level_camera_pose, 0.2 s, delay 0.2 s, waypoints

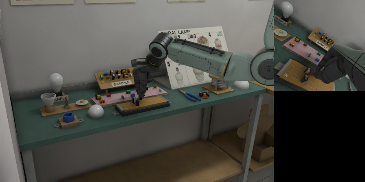R 18 410 1016, -3 100 6, -36 -6 93, 0, tips 19 45 149, 22 66 150, 8 54 76, -14 51 68. Base. Camera 472, 0 37 93, 100 -1 0
R504603504497600506464494593000t500500500i500500500m500500500r500500500 B500500500

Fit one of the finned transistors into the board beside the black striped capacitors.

R504604504498600506463494593000t501510497i502490497r500499500
